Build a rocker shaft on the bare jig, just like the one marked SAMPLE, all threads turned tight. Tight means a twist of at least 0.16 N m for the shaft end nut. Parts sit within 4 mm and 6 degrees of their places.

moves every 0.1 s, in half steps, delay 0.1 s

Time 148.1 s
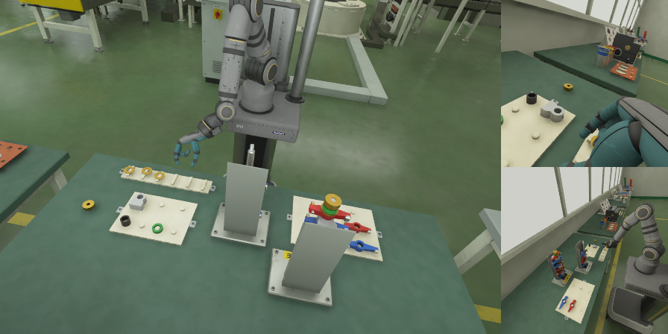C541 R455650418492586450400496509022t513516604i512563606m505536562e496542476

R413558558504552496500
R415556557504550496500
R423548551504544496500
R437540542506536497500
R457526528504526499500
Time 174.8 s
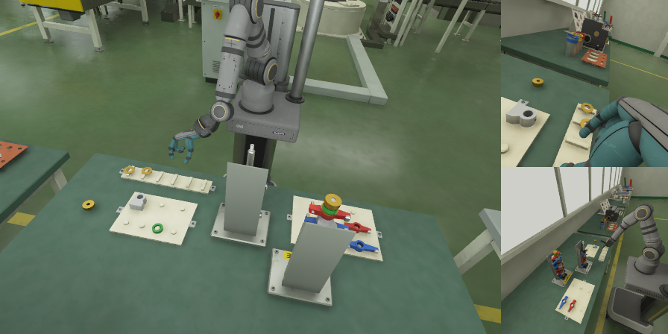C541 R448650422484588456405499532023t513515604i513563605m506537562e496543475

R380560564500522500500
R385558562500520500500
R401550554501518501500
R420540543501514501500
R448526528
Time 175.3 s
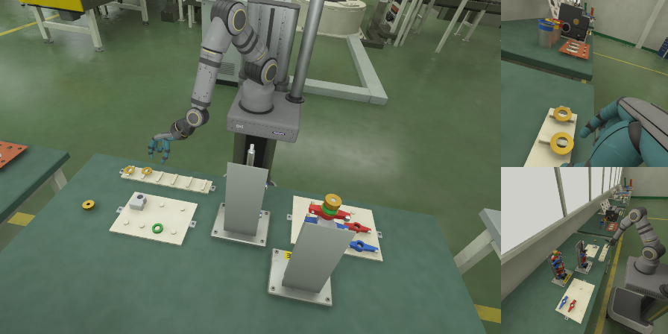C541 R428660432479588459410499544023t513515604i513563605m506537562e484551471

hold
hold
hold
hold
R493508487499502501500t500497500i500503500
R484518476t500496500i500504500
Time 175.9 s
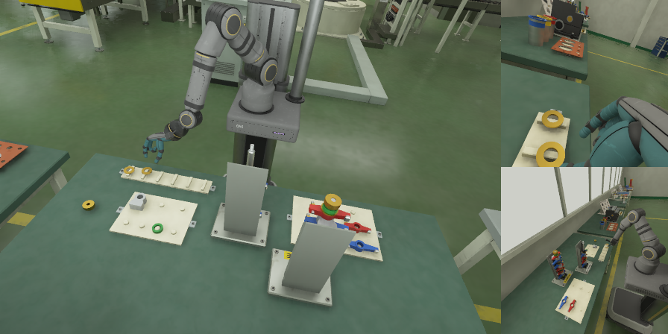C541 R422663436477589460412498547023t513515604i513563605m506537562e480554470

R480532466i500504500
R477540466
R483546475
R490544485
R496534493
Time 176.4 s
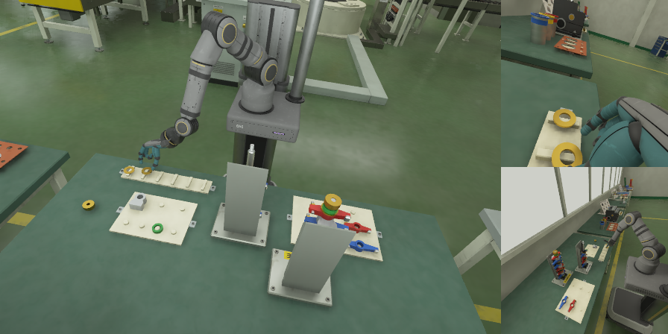C541 R418669431476588460412498548029t513511604i513568605m506537562e477560466

hold
hold
hold
hold
Rt500504500i500497500
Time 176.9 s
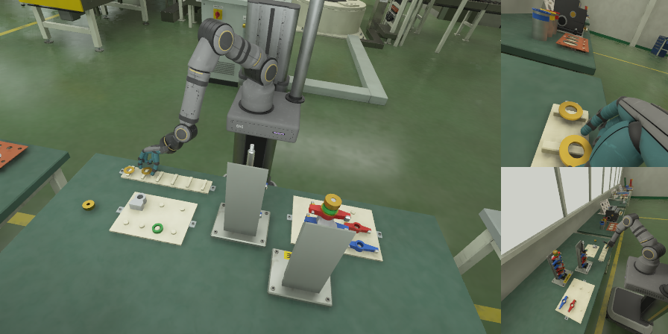C541 R418673430476588459412498548029t513511604i513568605m506537562e476563464

Rt500506500i500495500
Ri500495500
Rt500505500i500495500
Rt500502500i500497500
Rt500503500i501496500m500500498
Rt500504499m500500497
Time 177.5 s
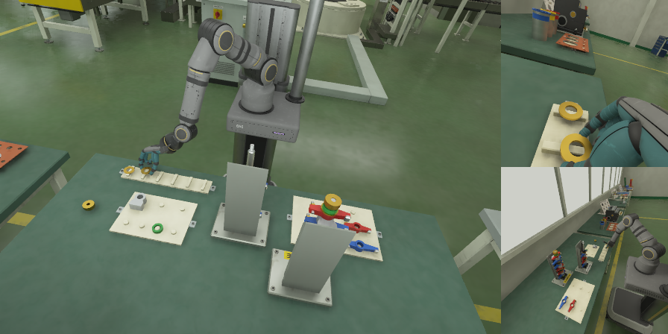C541 R418673430476588459412498548021t513516605i513562605m506537562e476563464

Rt500505499i500496499
Ri500496499m500500498
Rm500500498
R500496500
R501480499
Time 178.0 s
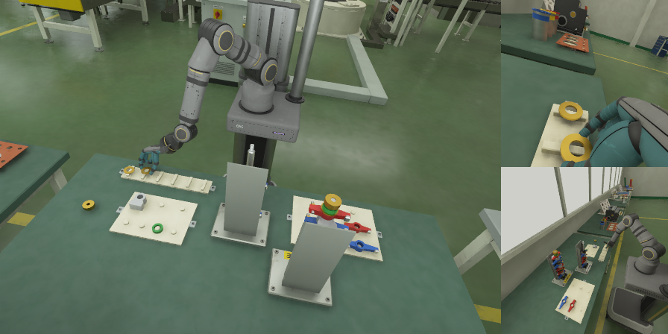C541 R418673430476588459412498548020t513517604i513562605m506537558e476563464

R506462497
R522442488499498499500
R542430477500494500500
R566418463500488500500e550436529
R584410453500484500500
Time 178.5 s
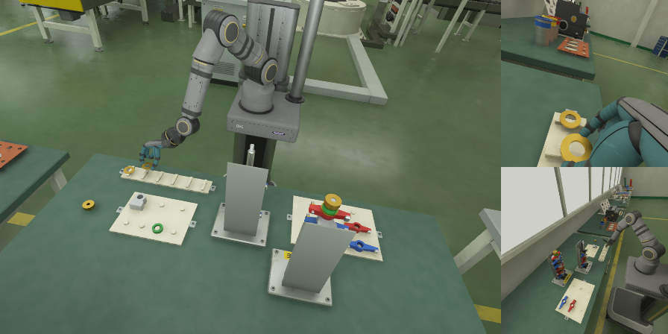C541 R420666429476588459412498547020t513517604i513562605m506537557e479558466

R597406449500484500500
R601402444500484500500
R604402444500482500500
R604400444501482499500
R602402446501482499500
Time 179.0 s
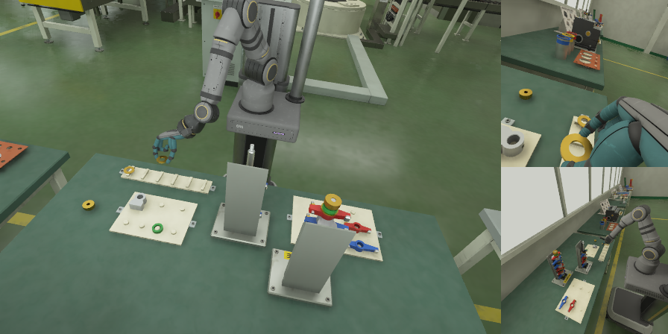C541 R438648419480588456407498538020t513517604i513562605m506537557e492545473

R602402443501482499500
R602402443500484500500
R602400443500484500500
R602400446500482500500
R602400446501482499500
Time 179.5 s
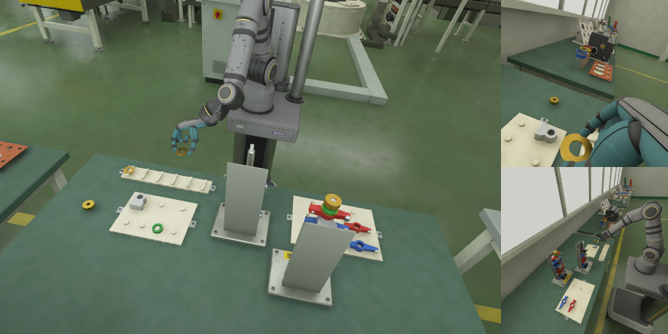C541 R459628408485588455404498526020t513517604i513562605m506537557e503538482

R601402444501482499500
R602402443501482499500
R602402443499482499500
R602400443499482499500
R602400446499482499500
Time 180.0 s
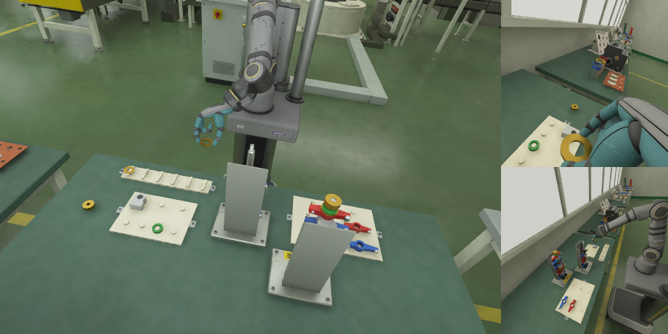C541 R477611398490588454401498516020t513517604i513562605m506537557e510535488

R601402444500482500500
R605418443500482500500
R606440441500482500500
R591478449500484500500
R573508459500486500500
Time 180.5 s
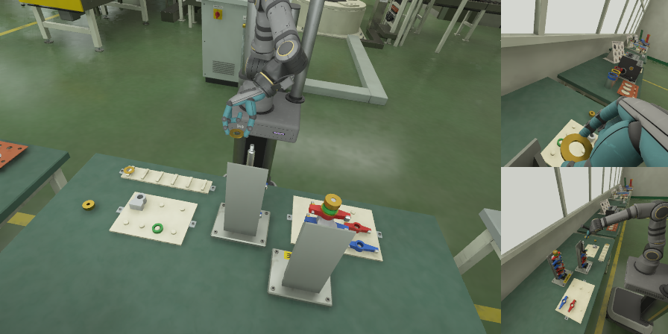C541 R499593386497588453400498503020t513517604i513562605m506537557e512536486

R543520475
R524516487
hold
hold
hold
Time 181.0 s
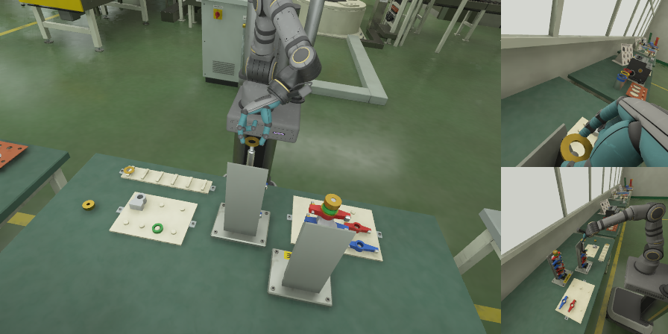C541 R507595382499588453400498498020t513517604i513562605m506537557e512537480

hold
hold
hold
R497500500
R496500499
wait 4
R500510500
R503522500
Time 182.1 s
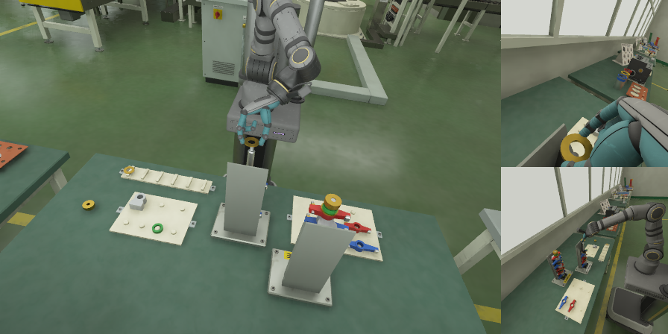C541 R506595382499588452400498498020t513517604i513562605m506537557e512537480

R504530499
R503532497
R500526497
R497522500
R497516500
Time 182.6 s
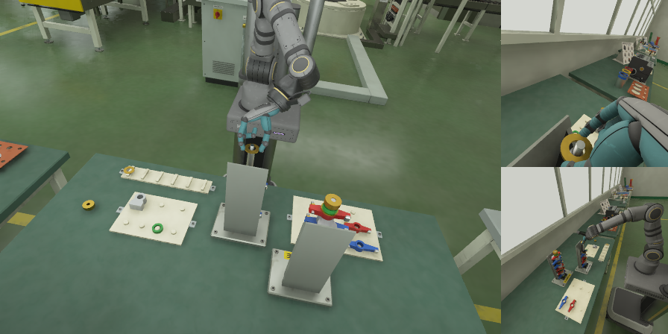C541 R507600382499588453400498498020t513517604i513562605m506537557e512538479

R499514501
R500510503
R500506506
R500504506
R499506504
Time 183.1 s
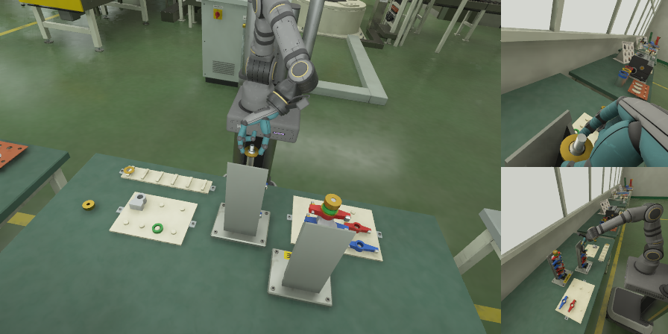C541 R507603382499588452400498498020t513517604i513562605m506537557e512538478

R497510500
R499514499
R499528499
R499544499
R499560499
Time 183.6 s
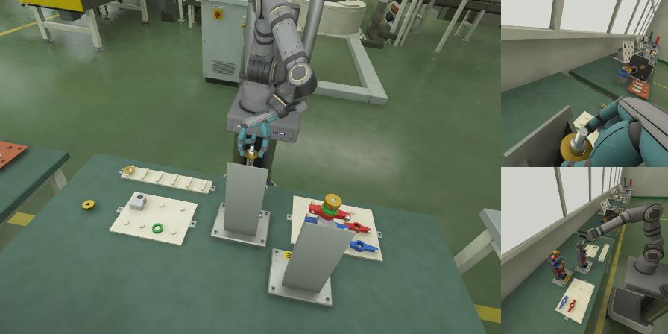C541 R507605382499588452400498498020t513517604i513562605m506537557e512539478

R499568499
R499568499
R500564500t501504500
R499548501
hold
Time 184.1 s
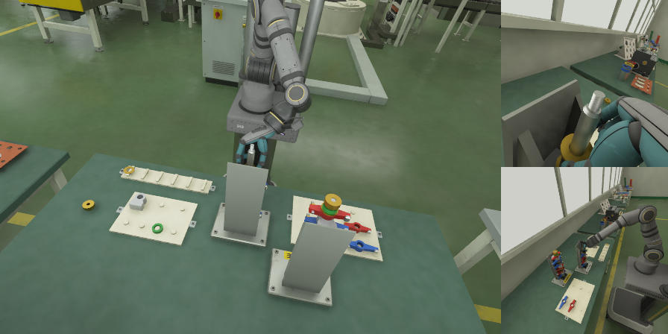C541 R507618382499588453400498498020t513517604i513562605m506537557e511541473

hold
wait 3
Rt500502500i500498500
Rt499500500i500499500
Rt500499500i500501500
Rt500498500i500502500
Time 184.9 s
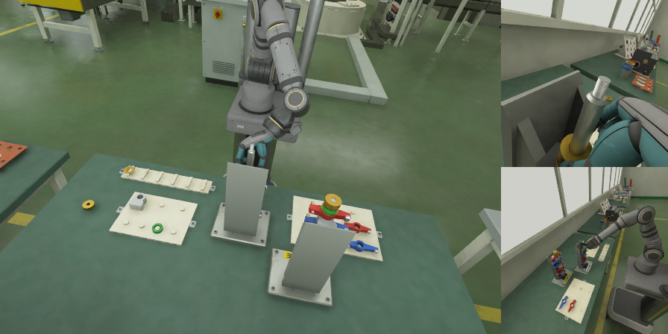C541 R507620382499588453400498498021t513516605i513562605m506537557e511542471

Rt500498500i500503500
Rt500497500i500503500
Rt500497500m500500502
Rm500500503
Rm500500504
hold
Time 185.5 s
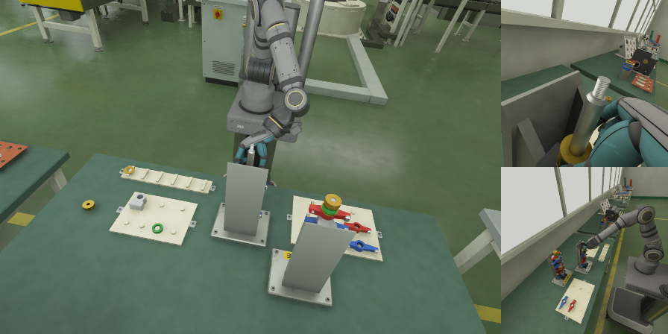C541 R507620382499588452400498498026t513513605i513566605m506537559e511542471

R497496511
R498492534
R515490553500496500500
R548494563499490501500m499500501
R586506552499482501500
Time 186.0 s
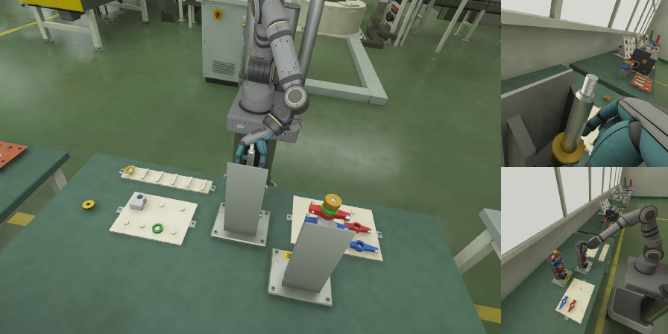C541 R507620386499588452400498498027t513512605i513566605m506537562e512540475

R617522529497476503500
R632540505497470503500
R637558482496468504500
R635570469494468503500
R632578461494468503500e532562409
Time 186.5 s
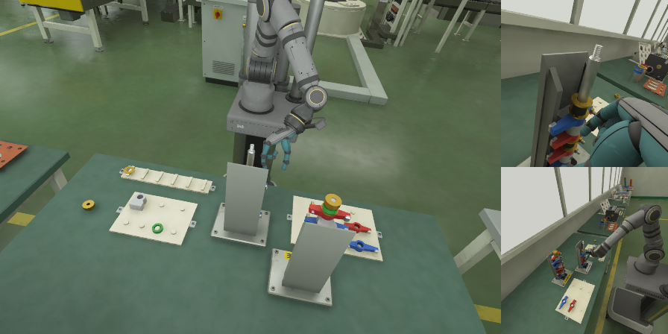C541 R528624391505587451402496483027t513512605i513566605m505537562e516540474

R631582459494468503500
R629582458494468503500
R629582458494466503500
R631582457494466503500
R631582457494466503500
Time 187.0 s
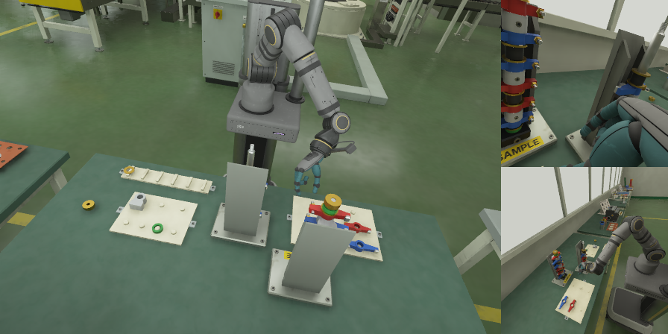C541 R551637384512586450407492465027t513512605i513566605m505537562e524553458

R631582457494468503500
R629582458494468503500
R627580458494468503500
R614572463494470503500
R596560467494474503500
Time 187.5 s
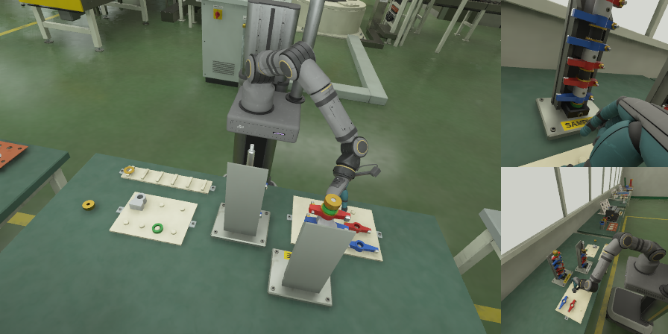C541 R579655375521585452417489445027t513512605i513566605m505537562e537571449

R569544477496480501500
R539524485
hold
R504502496
hold
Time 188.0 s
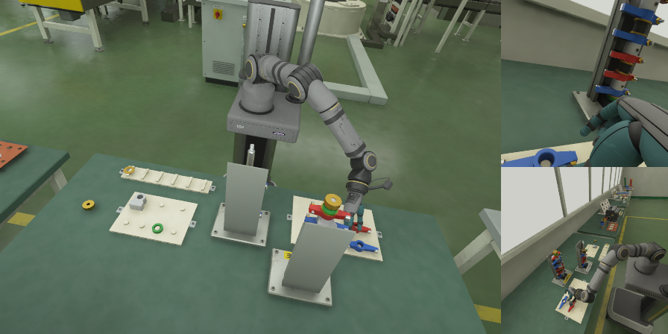C541 R592663371525584453425486436027t513512605i513566605m505537562e545584448

hold
hold
R508508489
R519518480
R526532473
R526540473
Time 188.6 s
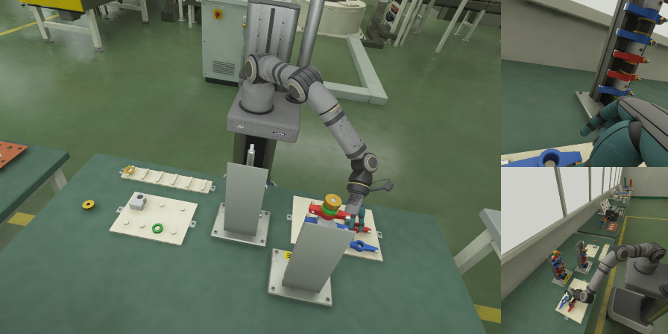C541 R594664370526584453425486435027t513512605i513566605m505537562e546586448

R518546478
R510544487
R503532494
R501518499499500499500
hold
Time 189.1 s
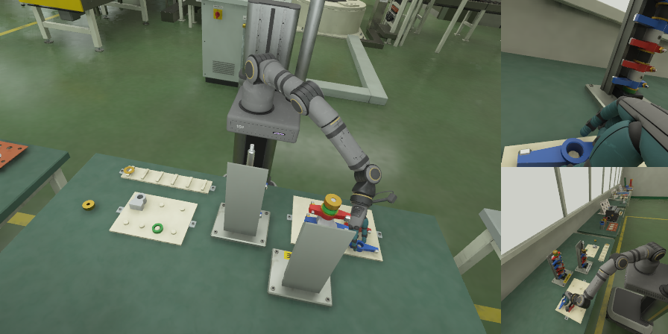C541 R597672366525584453425486435027t513512605i513566605m505537562e550598449

Rt499500500
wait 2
R497504500t499505500i500495500
R497506500
Rt499505500i500495500
Rt499505500i500495500
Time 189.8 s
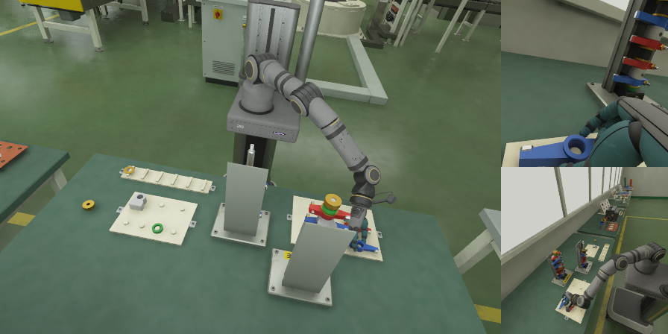C541 R598673366526584452425487435023t514515605i513563605m505537562e550599449

Rt499505500i500495500
Rt498505500
Rt498504499i500497499
R496504499t499511497i501490497m501500498
Rt499518495i502483495m501500497
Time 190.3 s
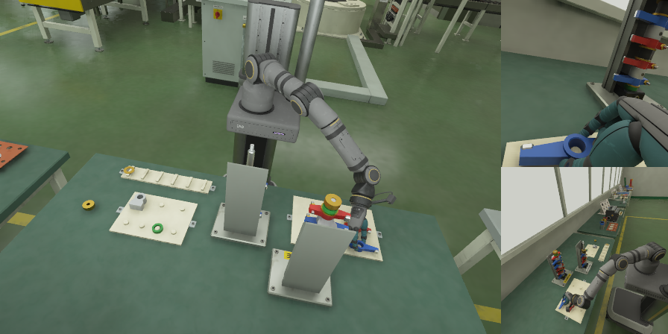C541 R598673366526584452425487435018t515518605i513559606m505537562e550599449

Rt499519495i502483495
Rt499519495i502482495m500500497
R494500500i503483495m500500497
R494482500
R490462502m500500497
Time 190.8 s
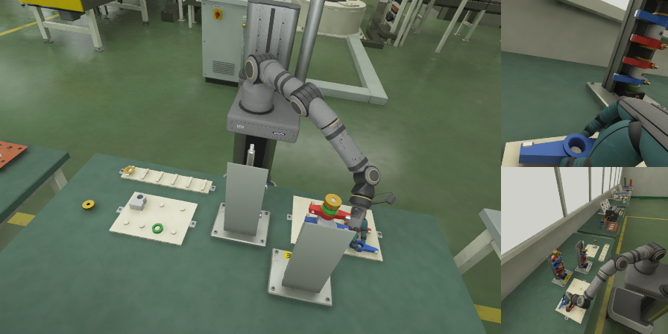C541 R598673366526584452425487435015t515520605i512557605m506537558e550599449

R472436503t499516496i502486496
R448418508t500514496i501488496m500500497
R421406513t502512497i501489497
R401396519t502514496i501487496m500501498
R389390520500502500500t502516496i502486496
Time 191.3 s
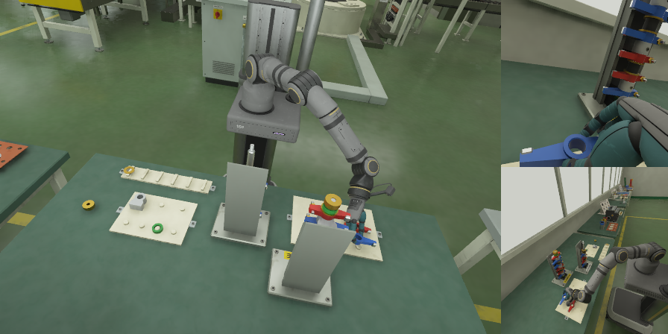C541 R592663367526584452425486435015t513519604i513557605m506537554e545586447

R383386523t502518495i502484495
R382386522t502519495i503483495
R382386522
R382386522
R382386522
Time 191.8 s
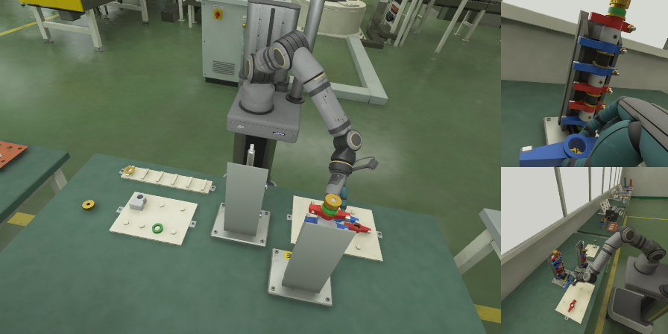C541 R571642370526583452425486436015t513520604i513557605m506538553e529561452

R382386522
R382386522
R384386522
R384386522
R384386522
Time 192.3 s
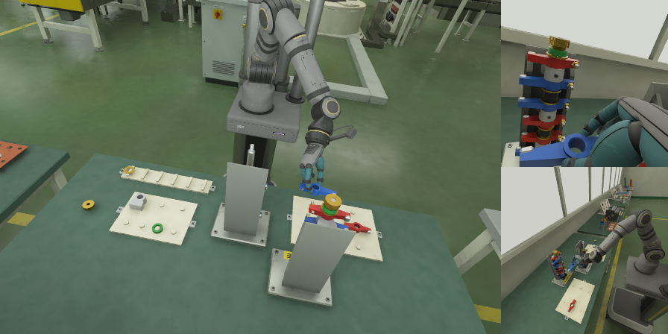C541 R549621374526584452425486436015t513520604i514557605m506538553e517543469

R383386521t503519495
R383386521
R384388519
R380402521
R380422521t502518495
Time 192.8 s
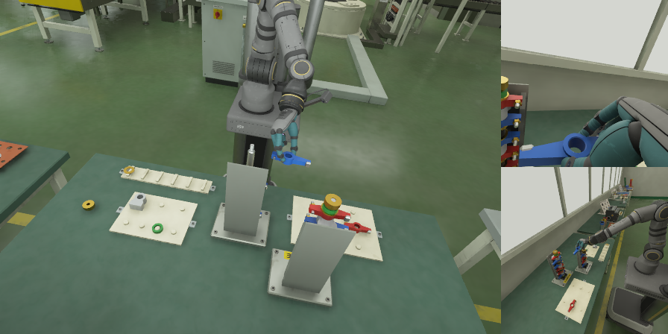C541 R527600378526584452424487436015t514520605i514557605m506538553e514535489

R390462519
R411496514t502517495i501484495
R441514510
hold
Rt502516496i503485496
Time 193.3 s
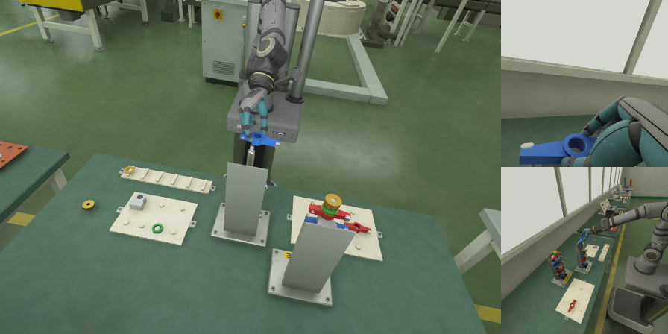C541 R509592382526584452425486436015t515520605i513557605m506538553e515534497

Rt501515496i502486496
hold
hold
R500504500500496500500
R500508500500490500500
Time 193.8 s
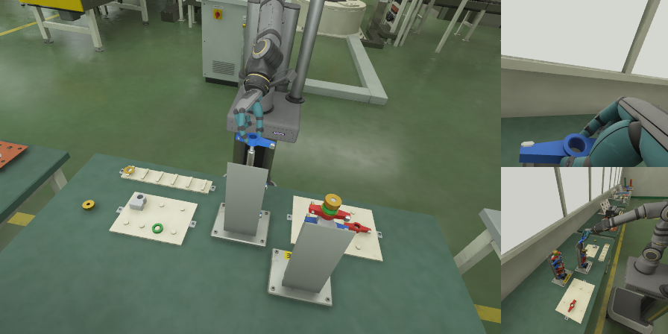C541 R506593382526584452425486436015t515520605i512557605m506538553e515534497

R500514500500486500500
R497522500500486500500
R497532500500490500500
R497544500
R499554499t500514496i502487496
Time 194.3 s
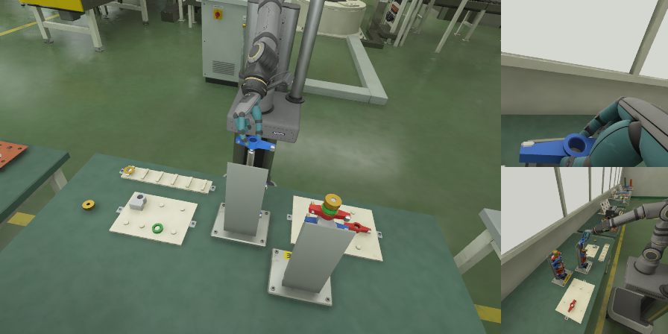C541 R506596382529584454429486431015t515520605i512557605m506538553e514534497

R499562499
R500570500
R500578500t500517495i503485496
R500578500t500519494i503484495
R500570500i503483495
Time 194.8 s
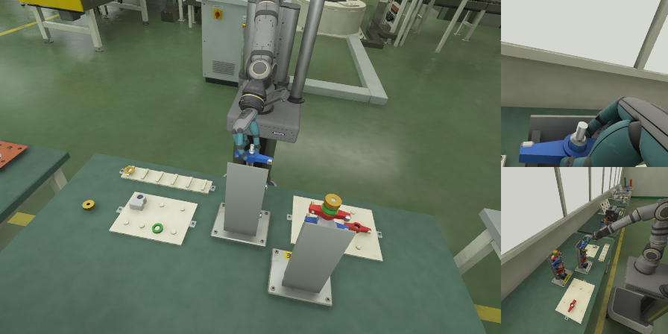C541 R506606382529584454430486430015t515520605i512557605m506538553e512534491

R500548500
Rt501518495
hold
hold
hold
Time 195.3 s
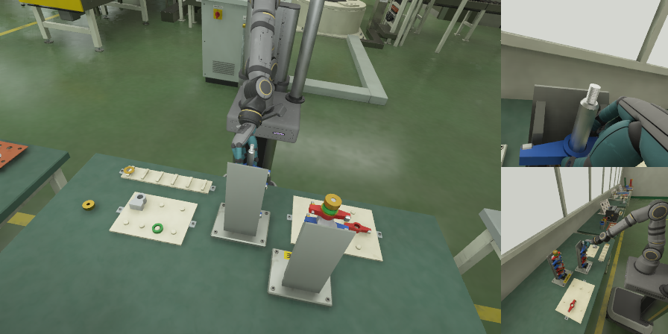C541 R506617382529584454430486430015t514520604i513557605m506538553e509536486

hold
R499500499500502500500
R500500500500504500500
R500500500500506500500
R499498501500508500500
hold
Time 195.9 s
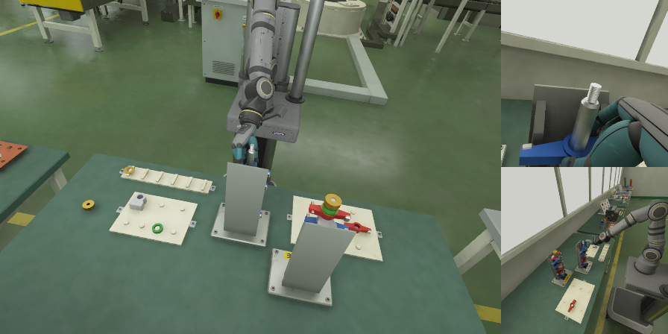C541 R507618382529584454429486431015t514520604i513557605m506538553e509536486

hold
hold
hold
hold
hold
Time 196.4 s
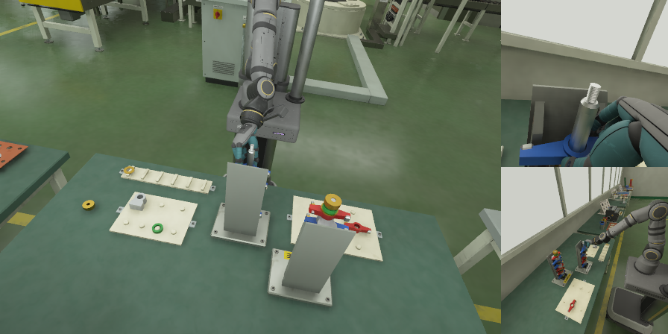C541 R507617382527584453427486433015t514520604i513557605m506538553e510536486

R499500499t501514496i501486496
Rt500506499i500494499
Rt500499500i500501500
Rt500499500i501501500
Rt500498500i501502500
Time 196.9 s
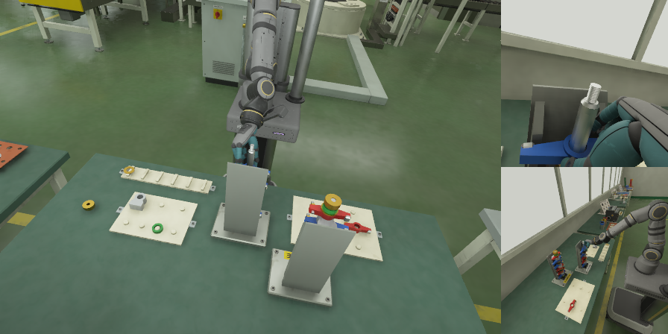C541 R507618382527584453427486433016t514519605i512558605m506538553e510536486

Rt500498500i501502500
Rt500498500i500502500
Rt500498500
R499498501t499499500m500499504
R496482501m500500505
R489466509i500501500m500500505
R468460525t499500500m500500505
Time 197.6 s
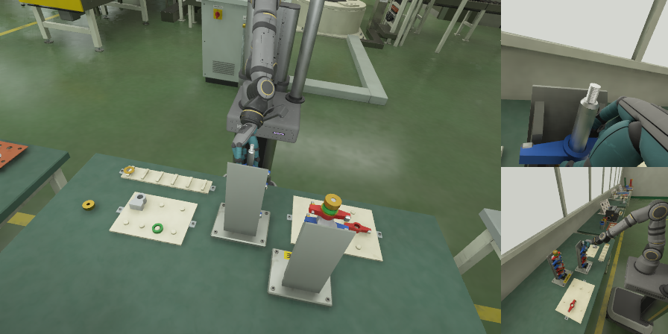C541 R506617382527584453427486433021t514516604i513562605m506537556e510536486

R443472545500502500500m500499504
R412504557499514499500
R394540559499526496500m500500502
R381568555496536493500
R378582549496540490500
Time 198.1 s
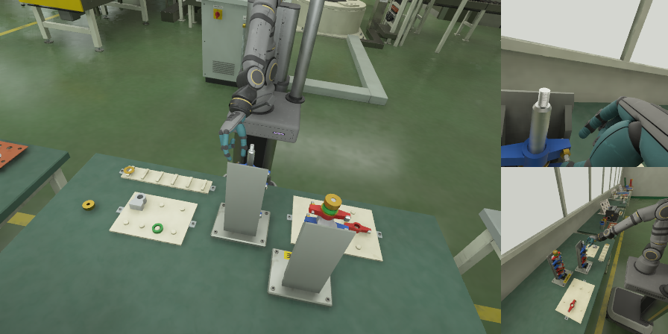C541 R495614390525583451424486437021t513516604i513562605m506536562e512534493

R375588546494542492500
R375590543494544492500
R373592539496544493500
R373592536496544493500e420538442
R370592531496544493500
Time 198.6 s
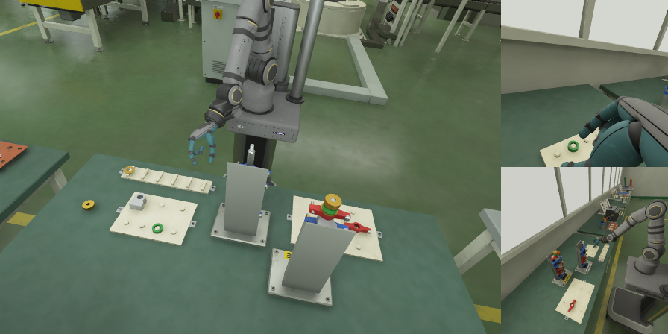C541 R474628397516581443410489458021t513516604i513563605m506537562e503537485

R369590527496544493500
R369590524496544493500
R369590518496544493500
R372590515496544493500
R373588514496544493500
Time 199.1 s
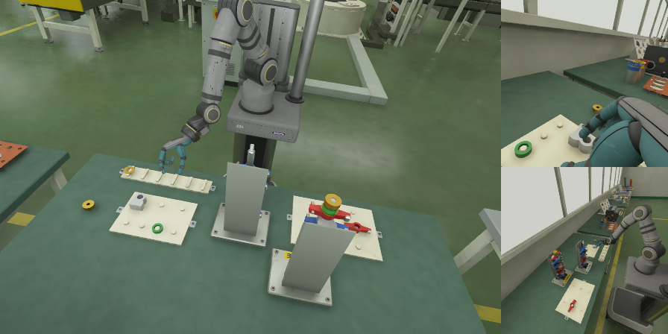C541 R449646403504578438401493485021t513516604i513563605m506537562e487547475

R390576511496538493500
R411562509497530494500
R441540507497520497500
R468522502499512499500
hold
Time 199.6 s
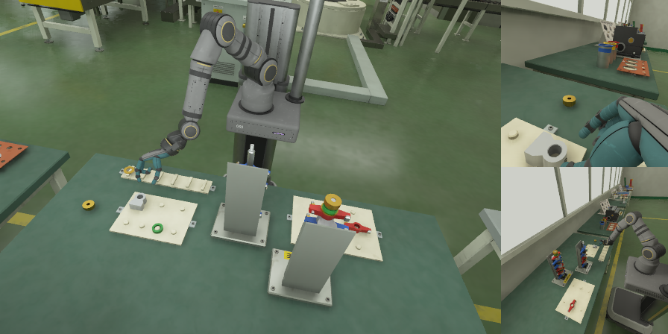C541 R426661405491577437401498512021t513516604i513563605m506537562e476560468

hold
hold
R500500500
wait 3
R503500500
hold
hold
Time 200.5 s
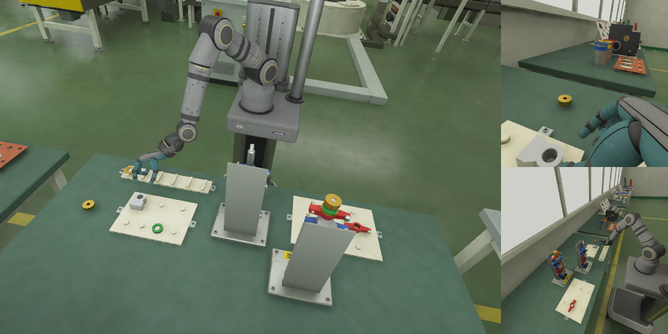C541 R424662405489577437401498514021t513516604i513563605m506537562e476561467

hold
hold
R495506479t500496500i500504500
R491516458
R488528438
R487536432
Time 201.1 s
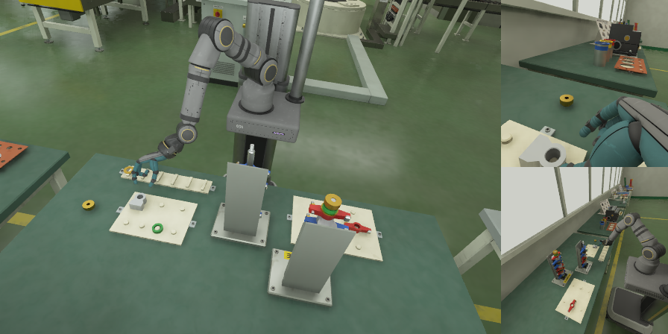C541 R424663403489577437401498514025t513514605i513565605m506537562e476562465

R491544446
R495546465
R497536483
R498522493
hold
